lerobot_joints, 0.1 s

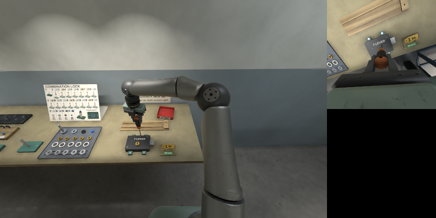R joints 7 48 68 88 -48 75 -99, 513 309 234, 4 -1 -100, -25 -97 0, 31. Torso joints 530. Camera 17 151 750, 76 1 -65, 1 -100 0
{"j1.pos": 7.3, "j2.pos": 48.5, "j3.pos": 68.2, "j4.pos": 87.7, "j5.pos": -48.1, "j6.pos": 75.0, "j7.pos": -99.1, "grip.pos": 28, "t1.pos": 530.3}

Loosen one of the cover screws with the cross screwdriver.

{"j1.pos": 2.0, "j2.pos": 45.0, "j3.pos": 62.0, "j4.pos": 86.6, "j5.pos": -43.1, "j6.pos": 73.6, "j7.pos": -73.6, "grip.pos": 21, "t1.pos": 530.2}
